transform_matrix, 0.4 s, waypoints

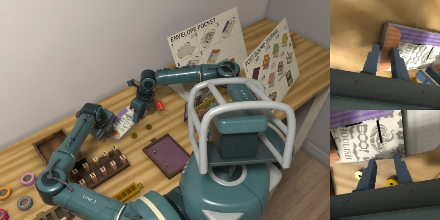R 546 -52 31, 9 25 -97, 35 -92 -20, 32. L 556 85 26, 18 -30 -94, 28 -90 34, 23. Base. Camera -224 403 1010, 54 -42 -72, -62 -79 0
right matrix: 0.933 0.348 0.088 0.546 0.318 -0.915 0.247 -0.052 0.167 -0.202 -0.965 0.031; gripper: 0.032
left matrix: 0.942 0.281 0.185 0.556 0.326 -0.898 -0.296 0.085 0.082 0.339 -0.937 0.026; gripper: 0.023
base: 0.000 0.000 0.000

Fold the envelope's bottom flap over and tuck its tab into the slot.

right matrix: 0.937 0.340 0.079 0.546 0.312 -0.918 0.246 -0.052 0.156 -0.206 -0.966 0.033
left matrix: 0.941 0.278 0.192 0.554 0.327 -0.892 -0.311 0.089 0.085 0.355 -0.931 0.036
